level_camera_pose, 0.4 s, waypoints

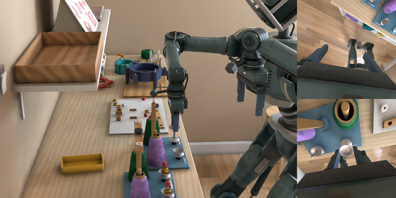R 101 740 1602, -1 100 0, -7 0 100, 41. L 313 529 1299, 0 100 0, -27 0 96, 110. Base. Camera 830, 0 36 93, 100 0 0
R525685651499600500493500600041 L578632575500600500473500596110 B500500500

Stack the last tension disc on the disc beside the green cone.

R525686651499600500493500600033
